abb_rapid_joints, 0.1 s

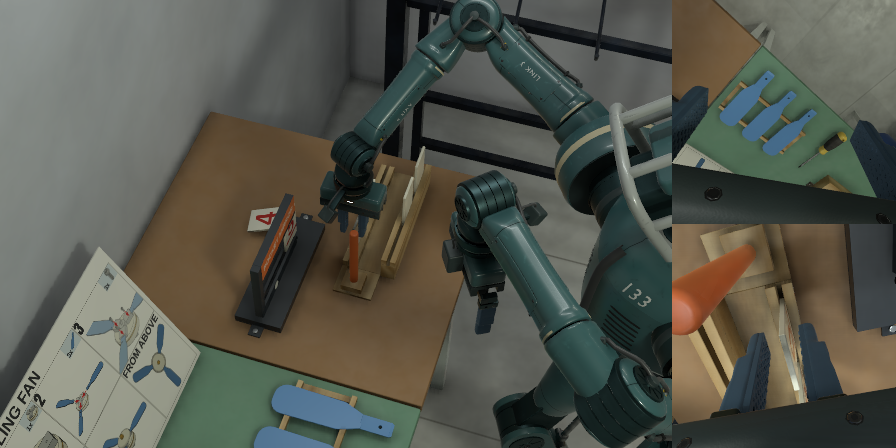R joints -54 124 28 101 -75 58 -30, 440 -375 920, 0 -1 -100, 86 -51 0, 24. L joints 135 16 -94 91 -47 98 -104, 352 13 1251, 0 0 -100, 0 100 0, 110. Torso joints 416. Base. Camera 698 840 2571, -11 -59 -80, -98 20 -1
T_ROB_R: MoveAbsJ [-54.0,123.8,28.5,100.6,-74.6,58.3,-30.1], vmax, fine, tool0;
T_ROB_R: g_MoveTo 23.9;
T_ROB_L: MoveAbsJ [134.8,16.2,-94.1,90.5,-46.8,98.0,-104.1], vmax, fine, tool0;
T_ROB_L: g_MoveTo 110.0;
Set_torso [415.8];
Set_base [0.0,0.0,0.0];

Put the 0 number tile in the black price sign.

T_ROB_R: MoveAbsJ [-57.3,125.5,26.8,99.6,-75.0,53.4,-29.8], vmax, fine, tool0;
T_ROB_R: g_MoveTo 20.2;
T_ROB_L: MoveAbsJ [134.8,16.2,-94.1,90.7,-46.8,97.8,-104.0], vmax, fine, tool0;
Set_torso [417.1];
